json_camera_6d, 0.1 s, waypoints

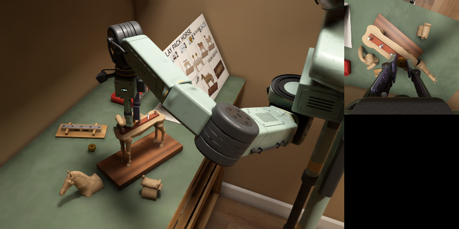R -118 8 978, -2 80 60, -15 59 -79, 23. Base. Camera 792, 2 -80 -60
{"arm": {"position": [-0.118, 0.008, 0.978], "rotation": [0.989, 0.105, -0.105, -0.147, 0.594, -0.791], "gripper": 0.023}, "base": [0.000, 0.000, 0.000]}

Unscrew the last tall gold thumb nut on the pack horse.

{"arm": {"position": [-0.118, 0.008, 0.979], "rotation": [0.934, -0.199, 0.296, 0.356, 0.571, -0.740], "gripper": 0.013}, "base": [0.000, 0.000, 0.000]}
